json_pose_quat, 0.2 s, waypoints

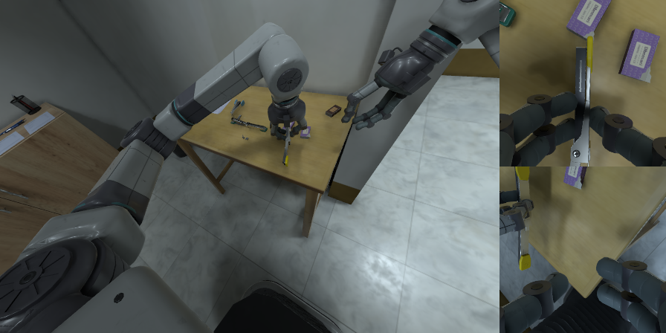R 673 59 130, -31 46 -83, 46 -69 -55, 22, tips 0 -20 146, 12 19 146, -12 19 147. L 636 219 65, 22 10 -97, 43 -90 0, 6, tips 0 12 144, 12 -12 145, -12 -10 146. Camera 293 50 452, 39 46 -80, 50 -83 -23
{"right": {"position": [0.673, 0.059, 0.130], "rotation": [0.277, -0.916, -0.279, 0.083], "gripper": 0.022, "thumb": [0.000, -0.020, 0.146], "index": [0.012, 0.019, 0.146], "middle": [-0.012, 0.019, 0.147]}, "left": {"position": [0.636, 0.219, 0.065], "rotation": [0.025, -0.967, -0.222, -0.120], "gripper": 0.006, "thumb": [0.000, 0.012, 0.144], "index": [0.012, -0.012, 0.145], "middle": [-0.012, -0.010, 0.146]}}

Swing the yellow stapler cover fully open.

{"right": {"gripper": 0.021, "index": [0.012, 0.018, 0.147]}, "left": {"position": [0.659, 0.242, 0.064], "rotation": [0.020, -0.976, -0.179, -0.120], "gripper": 0.000, "thumb": [0.000, 0.001, 0.139], "index": [0.012, -0.004, 0.141], "middle": [-0.012, 0.000, 0.141]}}
